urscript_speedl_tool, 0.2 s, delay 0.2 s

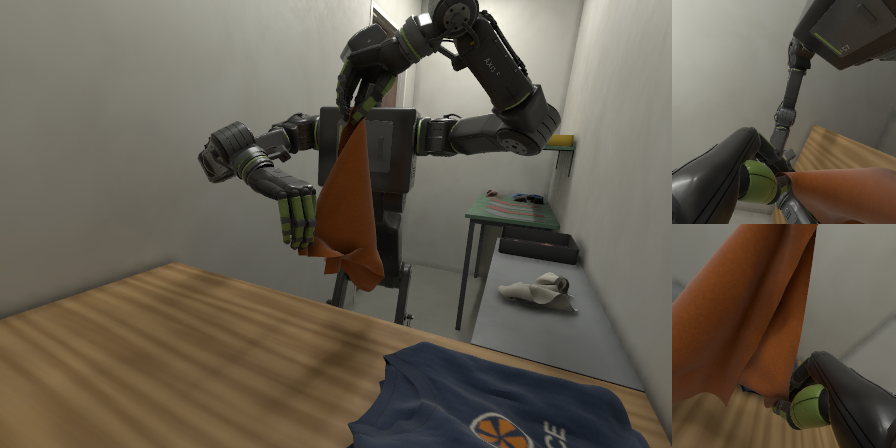R -46 169 576, 26 95 -16, 77 -30 -56, 0, tips 15 39 125, 22 50 126, 3 49 126, -13 47 122, -28 49 109. L 30 -42 666, -43 90 -5, 60 24 -76, 0, tips 13 -41 124, 22 -48 125, 5 -50 127, -12 -47 121, -28 -49 110. Base. Camera 405, 1 23 97, 100 -4 0

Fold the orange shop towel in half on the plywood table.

speedl(in_tool([-0.055, -0.047, -0.033, -0.01, -0.07, 0.37]), a=5) # right
rq_move(254) # right
set_thumb([0.000, 0.000, 0.000]) # right
set_index([0.000, 0.000, 0.000]) # right
set_middle([0.000, 0.000, 0.000]) # right
set_ring([0.000, 0.000, 0.000]) # right
set_little([0.000, 0.000, 0.000]) # right
speedl(in_tool([-0.026, 0.027, 0.025, -0.11, 0.01, -0.46]), a=5) # left
rq_move(255) # left
set_thumb([0.000, 0.000, 0.000]) # left
set_index([0.000, 0.000, 0.000]) # left
set_middle([0.000, 0.000, 0.000]) # left
set_ring([0.000, 0.000, 0.000]) # left
set_little([0.000, 0.000, 0.000]) # left
set_base([0.000, 0.000, 0.00])
